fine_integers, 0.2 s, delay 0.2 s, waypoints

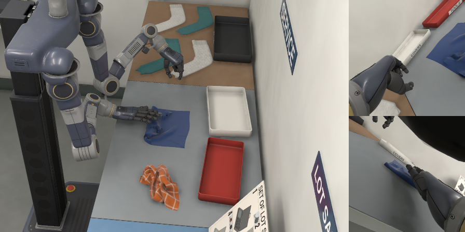R 301 109 787, 50 3 -86, 86 3 51, 30, tips 57 103 75, 27 144 97, 4 154 102, -18 145 98, -40 123 86. L 436 331 906, 13 -5 -99, -93 35 -14, 17, tips 15 -24 124, 15 -70 126, 6 -44 74, -10 -41 66, -21 -39 60. Base. Camera 508 -1517 2175, -3 78 -63, 100 7 4
30064,10889,78661,18971,19648,5456,3018,5661,10337,7453,2676,14356,9712,420,15355,10189,-1760,14505,9753,-4000,12252,8553,43615,33133,90594,-17425,25104,-1833,1738,1513,-2436,12406,1503,-6994,12555,583,-4354,7415,-981,-4065,6620,-2095,-3867,5979,0,0,0

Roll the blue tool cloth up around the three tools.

29185,12033,76061,19330,18822,5740,2914,5548,10352,7485,2665,14391,9684,400,15298,10227,-1784,14493,9780,-3998,12262,8542,43636,33143,90577,-17424,25107,-1839,1843,1509,-2357,12470,1476,-6932,12549,663,-4362,7351,-994,-4063,6540,-2067,-3859,5984,45,-34,-5
